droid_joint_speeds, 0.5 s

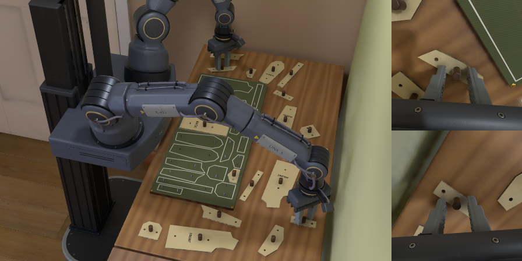R joints 1 69 -11 47 -10 62 49, 656 -254 24, 1 0 -100, -76 -65 0, 30. L joints 28 24 -15 129 -32 16 -51, 270 385 22, 0 0 -100, -64 -76 0, 30. Torso joints 528. Base. Camera 612 -1298 1294, -19 71 -68, 97 26 0

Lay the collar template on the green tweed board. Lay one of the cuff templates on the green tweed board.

[0.00, 0.00, 0.00, 0.00, 0.00, 0.00, 0.00, 1.00, 0.00, 0.00, 0.00, 0.00, 0.00, 0.00, 0.00, 1.00, 0.000, 0.000, 0.000, 0.000]
